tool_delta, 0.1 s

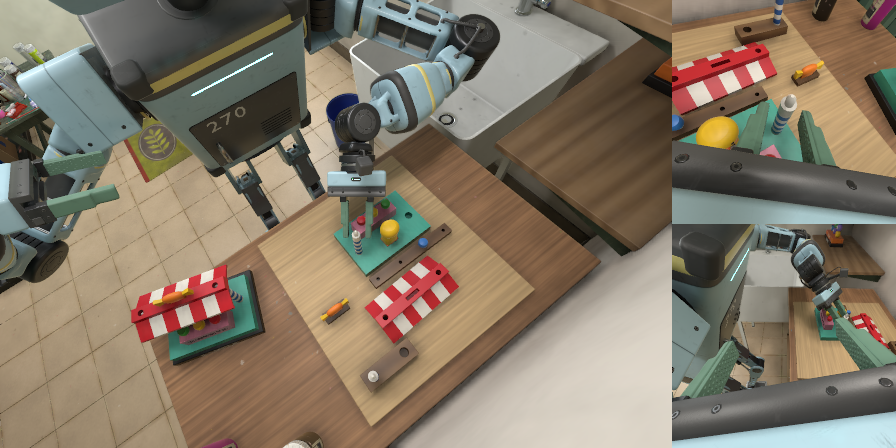R -398 331 272, 75 38 53, 64 -22 -74, 110. L -33 570 266, -7 61 -79, -100 0 8, 34. Base. Camera 682, -12 89 45, 99 13 0

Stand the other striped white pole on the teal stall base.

R500500500 L520499485500500500500 B500500500
